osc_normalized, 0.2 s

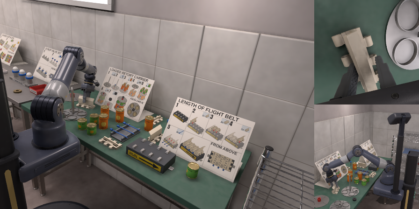R 514 301 46, -31 -11 -94, -90 -29 33, 32. Base. Camera -426 -869 693, 79 48 -39, 56 -82 11

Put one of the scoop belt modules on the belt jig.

[-0.007, -0.007, -0.022, 0.000, 0.000, 0.000, 0.42, 0.000, 0.000, 0.000]
